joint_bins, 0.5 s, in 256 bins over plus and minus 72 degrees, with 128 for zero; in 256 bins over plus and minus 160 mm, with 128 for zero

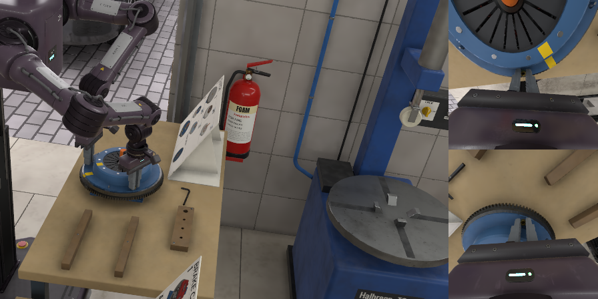R joints 73 31 -101 95 -71 -16 7, 429 -107 82, 0 1 -100, -55 -83 -1, 11. L joints 95 -6 -131 115 -50 -12 12, 251 -5 83, 0 0 -100, -22 -98 0, 11. Torso joints 838. Base. Camera 644 -1544 1119, 3 86 -51, 99 5 15

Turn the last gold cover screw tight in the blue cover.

125 129 133 128 126 125 228 0 128 129 128 128 128 128 26 0 127 128 128 128
